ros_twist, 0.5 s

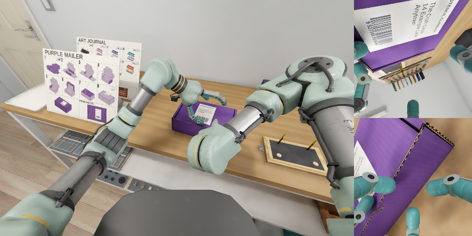R 454 -133 54, 72 -27 -64, -61 22 -76, 40, tips 0 -32 136, 23 13 134, -23 13 134. L 545 -130 131, 8 -76 -64, 100 10 2, 108, tips 0 58 147, 59 -34 146, -51 -29 147. Base. Head 0 43. Camera 109 0 474, 73 0 -68, 0 -100 0

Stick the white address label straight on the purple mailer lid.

right_twist: {linear: {x: -0.056, y: -0.074, z: 0.086}, angular: {x: 0.20, y: 0.52, z: 0.01}}
right_gripper: {position: 0.071}
right_thumb: {thumb_x: 0.000, thumb_y: -0.001, thumb_z: 0.016}
right_index: {index_x: 0.011, index_y: 0.007, index_z: 0.015}
right_middle: {middle_x: -0.012, middle_y: 0.007, middle_z: 0.014}
left_twist: {linear: {x: 0.004, y: 0.091, z: 0.088}, angular: {x: 0.19, y: -0.05, z: 0.05}}
left_gripper: {position: 0.102}
left_thumb: {thumb_x: 0.000, thumb_y: 0.000, thumb_z: 0.000}
left_index: {index_x: -0.025, index_y: 0.013, index_z: 0.005}
left_middle: {middle_x: 0.000, middle_y: 0.000, middle_z: 0.000}
cmd_vel: {linear: {x: 0.000, y: 0.000}, angular: {z: 0.000}}
head: {pan: 0.00, tilt: 0.00}
